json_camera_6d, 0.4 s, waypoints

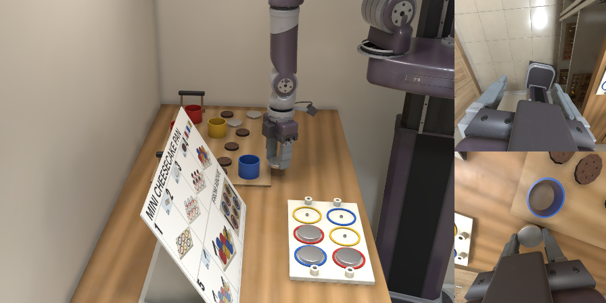R 135 20 1399, -1 88 48, -49 -42 76, 50. L 658 52 967, 0 88 47, -95 -15 28, 94. Base. Camera 1594, 0 -88 -47
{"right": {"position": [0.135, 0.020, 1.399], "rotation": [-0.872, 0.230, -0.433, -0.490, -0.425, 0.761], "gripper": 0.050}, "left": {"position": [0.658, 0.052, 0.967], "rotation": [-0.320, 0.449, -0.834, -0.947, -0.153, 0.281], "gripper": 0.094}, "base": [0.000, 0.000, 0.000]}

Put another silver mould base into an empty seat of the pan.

{"right": {"position": [0.194, 0.084, 1.273], "rotation": [-0.872, 0.231, -0.432, -0.490, -0.417, 0.765], "gripper": 0.044}, "left": {"position": [0.659, 0.052, 0.967], "rotation": [-0.320, 0.448, -0.835, -0.947, -0.155, 0.280], "gripper": 0.094}, "base": [0.000, 0.000, 0.000]}
